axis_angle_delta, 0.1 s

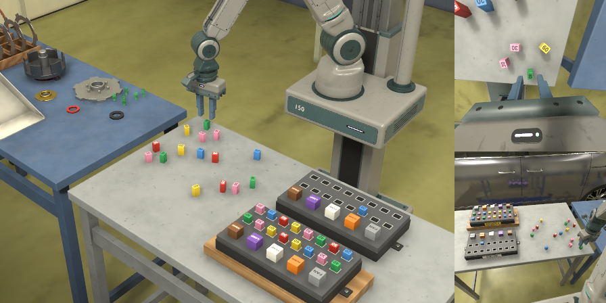R 416 -243 55, 0 0 -100, 14 -99 0, 29. Camera 1736 888 1107, -64 -51 -57, -62 78 0

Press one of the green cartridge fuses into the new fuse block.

position: 0.0 0.1 -0.1; rotation: -0.75 -0.51 -0.43 0.1
